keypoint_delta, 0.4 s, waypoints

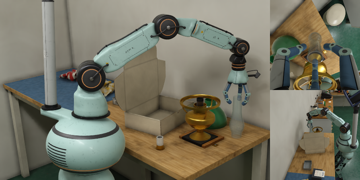R 440 630 1698, 0 100 -1, -44 0 -90, 55, tips 0 -35 147, 31 17 146, -30 18 146. Base. Camera 1592, -2 31 95, 100 5 0

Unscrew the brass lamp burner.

R484442499501501504497501495t500498500i501501500m498501500 B499500500
